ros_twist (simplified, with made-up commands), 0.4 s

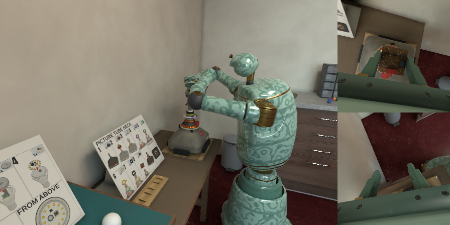R 416 -364 234, -24 -44 -87, -88 47 0, 60. L 452 -110 303, 49 -14 -86, -26 -96 1, 55. Base. Camera 431 1243 665, 11 -95 -30, -99 -12 0

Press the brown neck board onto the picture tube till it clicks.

right_twist: {linear: {x: 0.000, y: 0.000, z: 0.000}, angular: {x: 0.00, y: 0.00, z: 0.00}}
right_gripper: {position: 0.060}
left_twist: {linear: {x: 0.002, y: 0.001, z: -0.011}, angular: {x: 0.00, y: -0.01, z: 0.00}}
left_gripper: {position: 0.045}
cmd_vel: {linear: {x: 0.000, y: 0.000}, angular: {z: 0.000}}
